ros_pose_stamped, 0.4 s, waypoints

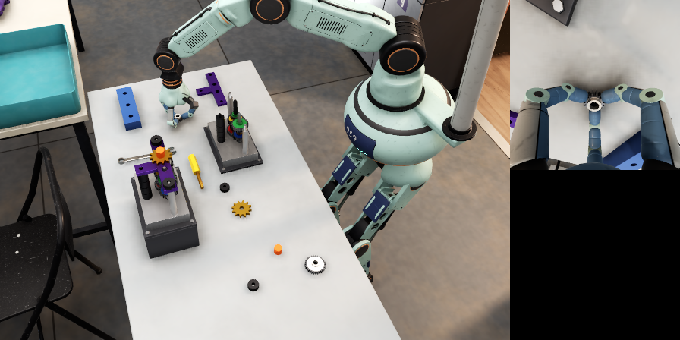R 505 -352 1, 0 0 -100, 98 -19 0, 22, tips 0 -20 131, 16 9 131, -16 9 131. Base. Camera 899 843 1147, -33 -58 -75, -87 49 1
pose: {position: {x: 0.5046, y: -0.3518, z: 0.0012}, orientation: {x: -0.771, y: -0.637, z: 0.002, w: 0.000}}
gripper: {position: 0.0219}
thumb: {thumb_x: 0.0000, thumb_y: -0.0198, thumb_z: 0.1312}
index: {index_x: 0.0157, index_y: 0.0094, index_z: 0.1308}
middle: {middle_x: -0.0164, middle_y: 0.0090, middle_z: 0.1308}
base: {forward: 0.0000, left: 0.0000, turn_left: 0.000}

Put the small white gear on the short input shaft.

pose: {position: {x: 0.4631, y: -0.2754, z: 0.1174}, orientation: {x: -0.771, y: -0.637, z: 0.002, w: 0.000}}
gripper: {position: 0.0070}
thumb: {thumb_x: 0.0000, thumb_y: -0.0162, thumb_z: 0.1291}
index: {index_x: 0.0100, index_y: 0.0061, index_z: 0.1278}
middle: {middle_x: -0.0104, middle_y: 0.0062, middle_z: 0.1278}
base: {forward: -0.0001, left: 0.0000, turn_left: 0.000}
